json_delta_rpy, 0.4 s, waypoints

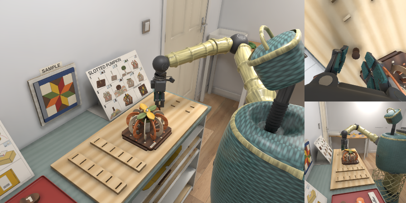R 628 -201 95, 2 -1 -100, -65 76 -2, 50. Camera 37 721 803, 48 -69 -54, -82 -58 2

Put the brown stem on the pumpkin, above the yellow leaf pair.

{"arm": {"position": {"x": -0.5, "y": 3.7, "z": -55.7}, "rotation": {"roll": 0.0, "pitch": 0.2, "yaw": 0.0}, "grip": 0.34}}
